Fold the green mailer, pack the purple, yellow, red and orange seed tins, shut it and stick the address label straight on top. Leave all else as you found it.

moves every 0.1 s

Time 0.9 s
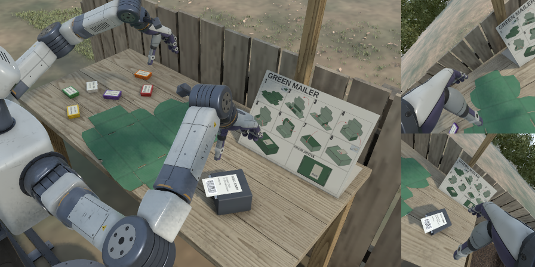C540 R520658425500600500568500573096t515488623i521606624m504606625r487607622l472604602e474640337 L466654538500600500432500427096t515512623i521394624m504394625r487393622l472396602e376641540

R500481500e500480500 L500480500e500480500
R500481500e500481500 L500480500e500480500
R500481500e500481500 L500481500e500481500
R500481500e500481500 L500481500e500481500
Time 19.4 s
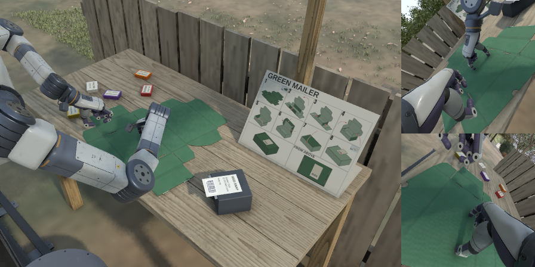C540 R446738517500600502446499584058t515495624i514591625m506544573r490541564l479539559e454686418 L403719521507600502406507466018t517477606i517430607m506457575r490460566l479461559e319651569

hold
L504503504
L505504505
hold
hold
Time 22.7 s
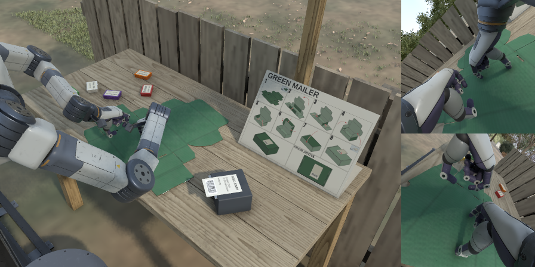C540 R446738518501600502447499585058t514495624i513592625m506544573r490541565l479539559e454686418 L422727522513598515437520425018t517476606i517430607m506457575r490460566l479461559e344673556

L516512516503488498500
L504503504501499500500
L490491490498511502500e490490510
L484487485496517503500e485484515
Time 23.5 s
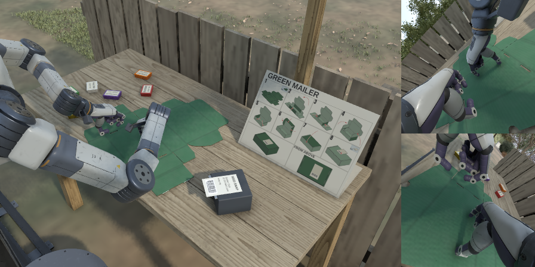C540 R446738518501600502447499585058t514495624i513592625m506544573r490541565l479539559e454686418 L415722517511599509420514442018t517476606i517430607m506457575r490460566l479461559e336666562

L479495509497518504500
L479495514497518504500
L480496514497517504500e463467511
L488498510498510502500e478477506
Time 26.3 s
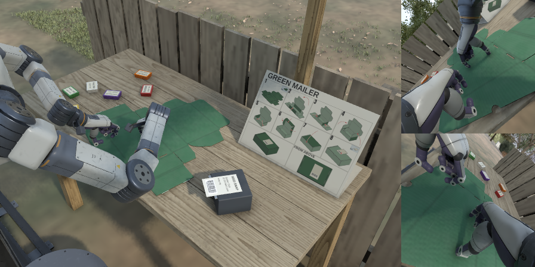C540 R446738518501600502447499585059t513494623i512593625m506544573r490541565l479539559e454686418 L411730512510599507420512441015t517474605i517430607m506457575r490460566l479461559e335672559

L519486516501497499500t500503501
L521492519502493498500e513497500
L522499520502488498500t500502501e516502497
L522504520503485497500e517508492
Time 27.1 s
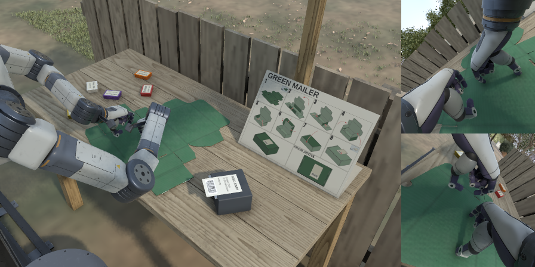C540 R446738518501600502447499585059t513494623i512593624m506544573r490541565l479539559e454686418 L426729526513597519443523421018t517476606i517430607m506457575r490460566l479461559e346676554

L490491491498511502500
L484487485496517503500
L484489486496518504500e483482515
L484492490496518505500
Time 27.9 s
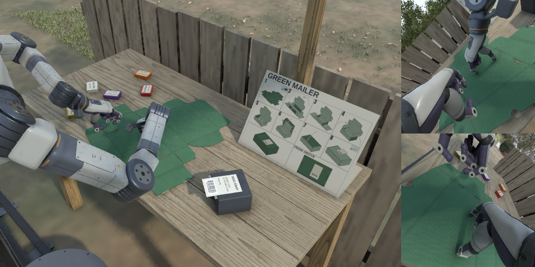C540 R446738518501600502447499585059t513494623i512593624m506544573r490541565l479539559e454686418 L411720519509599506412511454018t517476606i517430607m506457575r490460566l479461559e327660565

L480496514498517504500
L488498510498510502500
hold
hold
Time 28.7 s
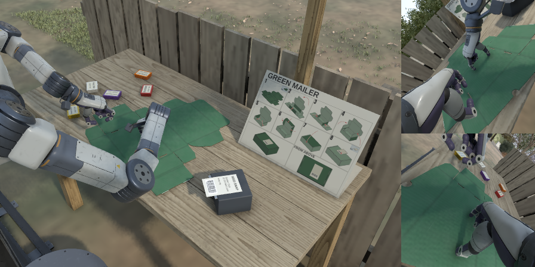C540 R446738518501600502447499585059t513494623i512593624m506544573r490541565l479539559e454686418 L404719523506600503405507469018t517476606i517430607m506457575r490460566l479461559e317652568

L501514492500495499500e510513496
L499525482500490499500
L498531476501487499500
L498531475501486498500
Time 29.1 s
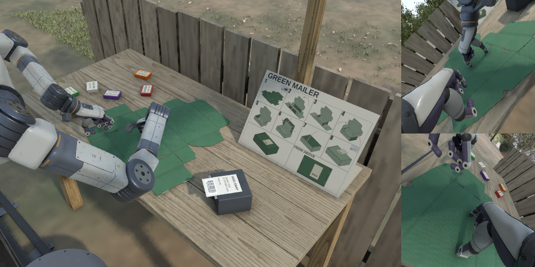C540 R446738518501600502447499585059t513494623i512593624m506544573r490541565l479539559e454686418 L403727516508600504410509457018t517476606i517430607m506457575r490460566l479461559e322662564

L498531476501487498500
L499530480501489498500e515534478
L502528489500492499500e511523484
L505524499e506512491
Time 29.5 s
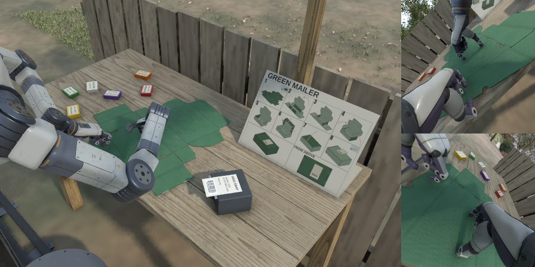C540 R446738518501600502447499585059t513495623i512593624m506544573r490541565l479539559e454686418 L402739507510599507418512443018t517476606i517430607m506457575r490460566l479461559e328677555

L505515503
hold
Lt500501501
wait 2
L504503504
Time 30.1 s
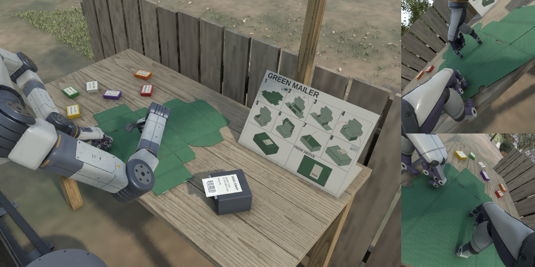C540 R446738518501600502447499585059t513494623i512593624m506544573r490541565l479539559e454686418 L403742507510599507419512443018t517476605i517430607m506457575r490460566l479461559e329678555

L506503505t500501502
L507503506
L508503507
L508504507
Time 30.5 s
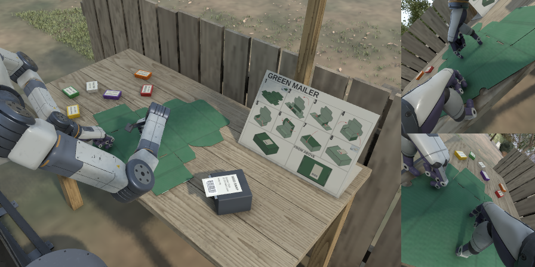C540 R446738518501600502447499585059t513495623i512593624m506544573r490541565l479539559e454686418 L404742508510599506419512443019t516477607i517430607m506457575r490460566l479461559e329677555

L509504508t501500501
hold
Lt501498500
hold
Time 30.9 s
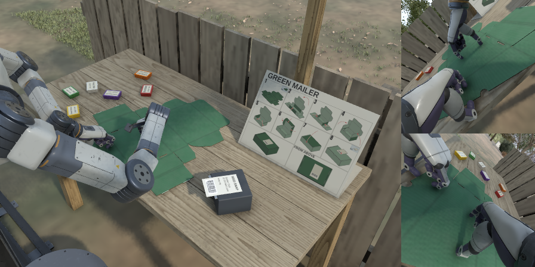C540 R446738518502600502447499585059t512495623i512593624m506544573r490541565l479539559e454686418 L405742508509599506419511443022t516480608i517430607m506457575r490460566l479461559e330677555

Lt502496499
Lt502495499
L507502507t502494499
L507500507
L507498507t501493498
L507496506t501492497
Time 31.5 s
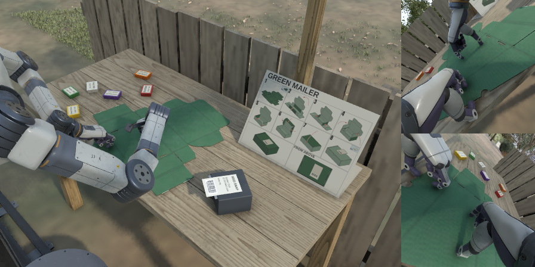C540 R446738518501600502447499585059t512495623i512593624m506544573r490541565l479539559e454686418 L405741508509599506419511443023t517481608i517430607m506457575r490460566l479461559e329677555

L507496506t501491496
Lt501490496
Lt500489496
hold
hold
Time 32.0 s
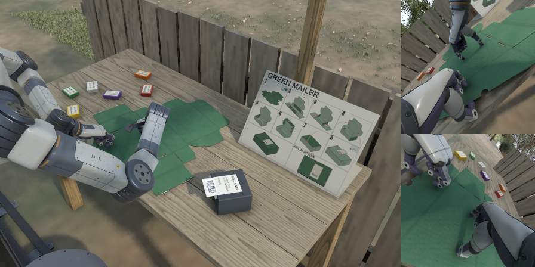C540 R446738518501600502447499585059t512495623i512593624m506544573r490541565l479539559e454686418 L405740508509599506419511443022t517481608i517430607m506457575r490460566l479461559e329677555

L508496507t500488496
L509493508
L510490508
L511489509
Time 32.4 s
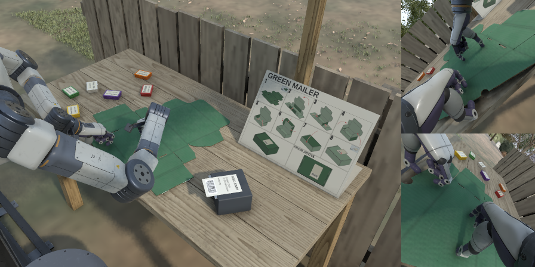C540 R446738518501600502447499585059t512495623i512593624m506544573r490541565l479539559e454686418 L405738508509599506419511443022t517480608i517430607m506457575r490460566l479461559e329676556

L512489510e506493505
L512489510e506492505
hold
hold
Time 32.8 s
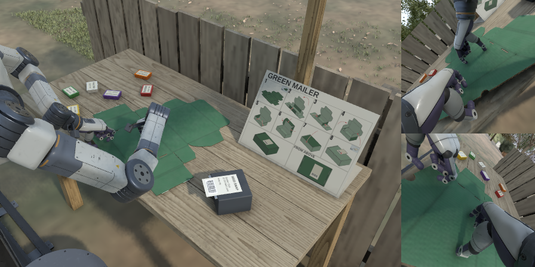C540 R446738518502600502447499585059t512495623i512593624m506544573r490541565l479539559e454686418 L406734509509599506419511443022t517480608i517430607m506457575r490460566l479461559e331674557

L509500508
hold
Lt501488497
L510498509
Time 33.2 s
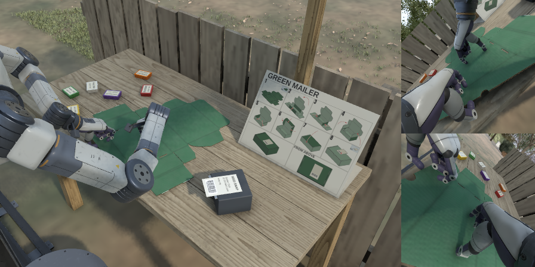C540 R446738518502600502447499585059t512495623i512593624m506544573r490541565l479539559e454686418 L406734509509599506419511443022t516480608i517430607m506457575r490460566l479461559e331674557

L512495511
L514494512t501488497
L514494512
L513497511
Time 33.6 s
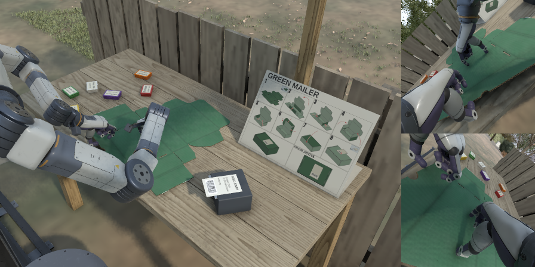C540 R446738518502600502447499585059t512495623i512593624m506544573r490541565l479539559e454686418 L408731510509599506419511443023t516481608i517430607m506457575r490460566l479461559e331673558

hold
hold
hold
L512500511t502488498
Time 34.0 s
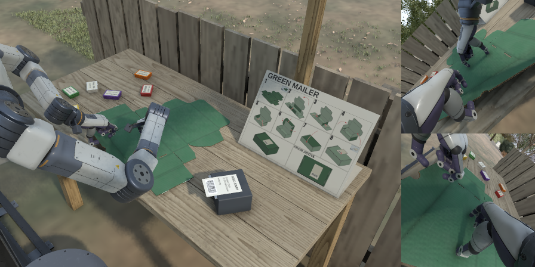C540 R446738518502600502447499585059t512495623i512593624m506544573r490541565l479539559e454686418 L408730510509599506419511443023t516481607i517430607m506457575r490460566l479461559e332673558

L516496514
L519494516
L521495517501499500500t502488499
L522498519502497499500
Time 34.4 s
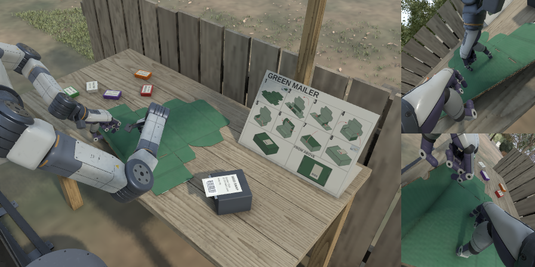C540 R446738518502600502447499585059t512495623i512593624m506544573r490541565l479539559e454686418 L412726513510599507419512443019t516478605i517430607m506457575r490460566l479461559e334671559

L522502520502494498500
L521505520502491498500e513503497
L521506520502488497500t502500502e515505495
L520508519503486497500t502503503
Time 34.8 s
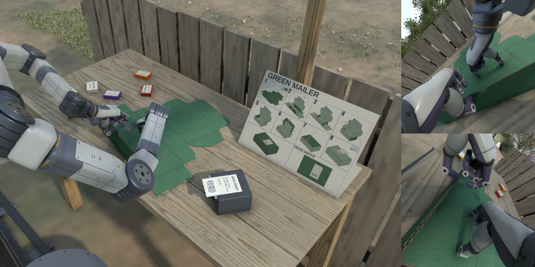C540 R446738518501600502447499585059t512495623i512593624m506544573r490541565l479539559e454686418 L420725520512599511427516434010t518468604i517430607m506457575r490460566l479461559e339671558

L519511519504485497500t501505503
L518514518504486497500t500506503
L515514515503489498500t499507503
L503504504501500500500t499507503
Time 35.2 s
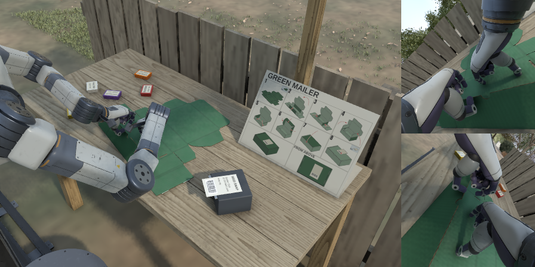C540 R446738518501600502447499585059t513495623i512593624m506544573r490541565l479539559e454686418 L426728526514597518441523423013t519471605i517430607m506457575r490460566l479461559e345676554

L489492492498511502500t498507503e488489511
L483488486496517504500e482483516
L483489487496518504500t499503501e481482515
L484491492496518505500t499501500
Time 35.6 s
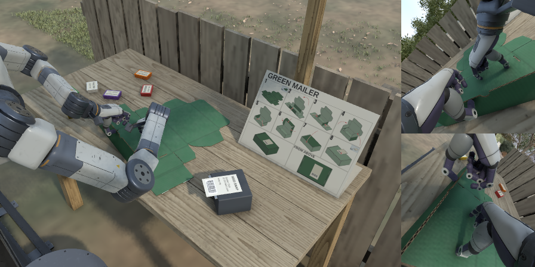C540 R446738518501600502447499585059t513495623i512593624m506544573r490541565l479539559e454686418 L420724521513598512427518434021t517479608i517430607m506457575r490460566l479461559e339671559

L484493497496518505500t499500499
L482494505497519505500t499499499
L479494510497519504500t500498498
L478495514497518504500t501498499
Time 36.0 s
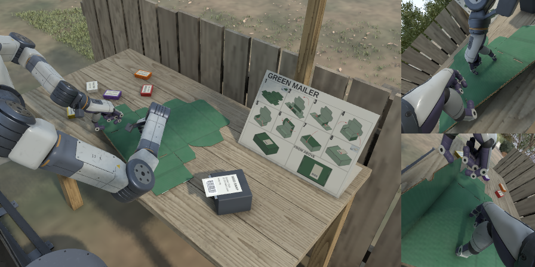C540 R446738518501600502447499585059t513495623i512593624m506544573r490541565l479539559e454686418 L411721521509599506411511456021t516479607i517430607m506457575r490460566l479461559e326661565

L480496514497517504500t501498499
L488498511498511502500
L497500506499504501500
hold
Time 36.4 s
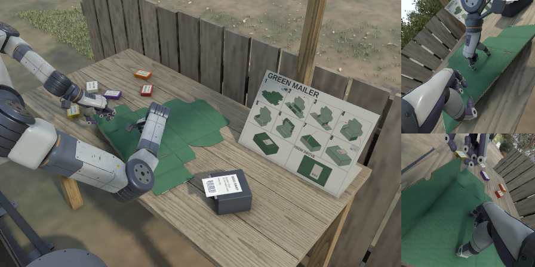C540 R446738518501600502447499585059t513494623i512593624m506544573r490541565l479539559e454686418 L405719524507600502405507471019t517477606i517430607m506457575r490460566l479461559e316652567

hold
L495503511501504494500
L487503519502508487500
L481503523502510485500
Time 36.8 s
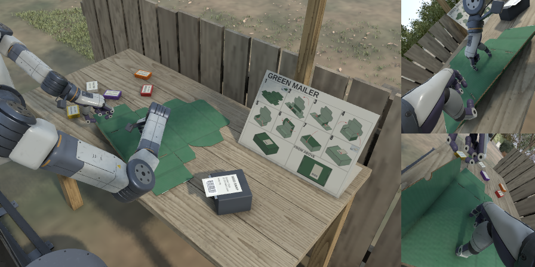C540 R446738518501600502447499585059t513495623i512593624m506544573r490541565l479539559e454686418 L403719527516599503404516476019t517477606i517430607m506457575r490460566l479461559e307649566

L481504522503511485500
L484509520503510486500
L487513517502509488500
L490520515501507492500
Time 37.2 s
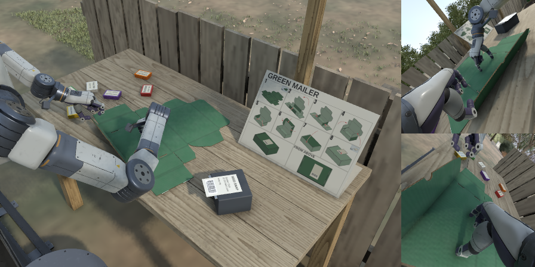C540 R446738518501600502447499585059t513494623i512593624m506544573r490541565l479539559e454686418 L395721535536593503407537491019t517477606i517430607m506457575r490460566l479461559e291644562

L494529510500504496500
L504528509500504498500
L517516514500506499500
L526504518500509500500
